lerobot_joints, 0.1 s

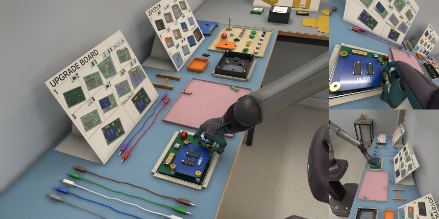R joints -83 26 -57 120 -24 31 84, 443 141 30, 0 -1 -100, 83 -55 0, 6, tips 11 32 105, 25 63 108, 7 45 70, -9 41 63, -21 40 56. Torso joints 596. Base. Camera 276 859 693, 33 -75 -57, -92 -39 -3
{"j1.pos": -83.2, "j2.pos": 25.6, "j3.pos": -57.3, "j4.pos": 120.2, "j5.pos": -24.1, "j6.pos": 30.8, "j7.pos": 84.4, "grip.pos": 7, "thumb_x.pos": 11.4, "thumb_y.pos": 32.4, "thumb_z.pos": 105.4, "index_x.pos": 24.9, "index_y.pos": 62.5, "index_z.pos": 108.1, "middle_x.pos": 6.6, "middle_y.pos": 45.2, "middle_z.pos": 70.1, "ring_x.pos": -9.5, "ring_y.pos": 41.0, "ring_z.pos": 62.5, "little_x.pos": -21.0, "little_y.pos": 40.3, "little_z.pos": 56.4, "t1.pos": 596.3, "forward.pos": 0.0, "left.pos": 0.0, "turn_left.pos": 0.0}

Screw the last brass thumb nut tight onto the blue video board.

{"j1.pos": -83.2, "j2.pos": 25.6, "j3.pos": -57.3, "j4.pos": 120.2, "j5.pos": -24.1, "j6.pos": 30.8, "j7.pos": 84.4, "grip.pos": 1, "thumb_x.pos": 8.5, "thumb_y.pos": 36.9, "thumb_z.pos": 105.0, "index_x.pos": 26.8, "index_y.pos": 56.5, "index_z.pos": 106.6, "middle_x.pos": 6.6, "middle_y.pos": 45.2, "middle_z.pos": 70.2, "ring_x.pos": -9.5, "ring_y.pos": 41.0, "ring_z.pos": 61.8, "little_x.pos": -21.0, "little_y.pos": 40.4, "little_z.pos": 55.9, "t1.pos": 596.2, "forward.pos": 0.0, "left.pos": 0.0, "turn_left.pos": 0.0}
